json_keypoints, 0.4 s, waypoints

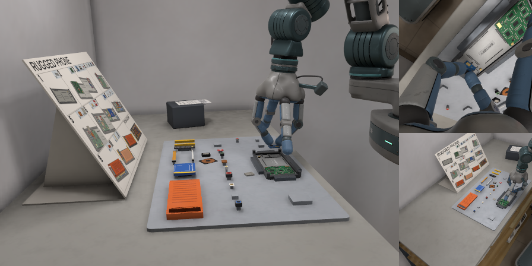R 424 63 49, 12 1 -99, 99 10 12, 4, tips 0 -12 156, 117 0 144, 0 11 156, -117 0 144. Camera 524 933 286, 9 -97 -24, -100 -8 -4
{"arm": {"points": [410.2, 61.1, 168.5, 412.6, 61.4, 47.9, 436.2, 63.9, 50.8], "thumb": [0.0, -11.5, 156.3], "index": [116.9, 0.0, 144.4], "middle": [0.0, 11.4, 156.1], "ring": [-116.9, 0.0, 144.4]}}

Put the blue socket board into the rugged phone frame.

{"arm": {"points": [406.4, 60.7, 153.1, 410.2, 61.1, 32.7, 431.0, 63.5, 35.3], "thumb": [0.0, -10.4, 155.7], "index": [117.1, 0.0, 144.0], "middle": [0.0, 9.7, 155.4], "ring": [-117.2, 0.0, 144.0]}}
